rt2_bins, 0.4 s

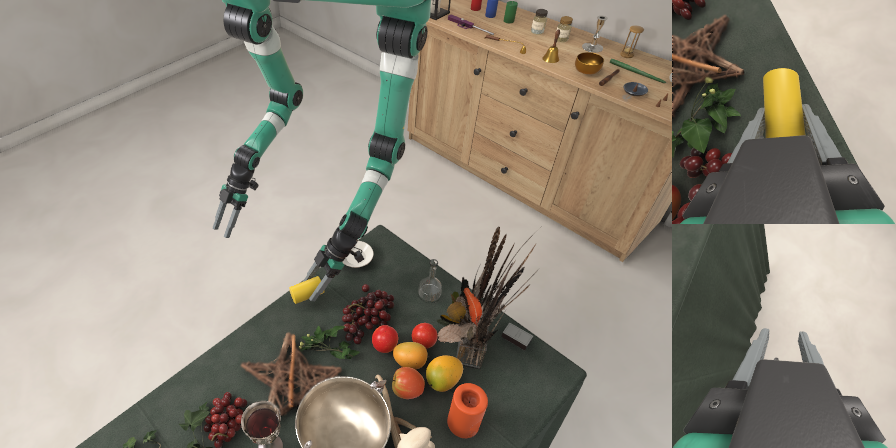R 230 -299 103, 54 -28 -80, -45 -89 1, 43. L 356 22 56, 41 -45 -79, -78 -62 -4, 51. Base. Camera 1214 385 1306, -65 -21 -73, -26 97 -4

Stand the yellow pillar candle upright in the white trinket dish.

0 128 128 128 128 128 128 117 121 139 128 169 110 88 121 128 128 128
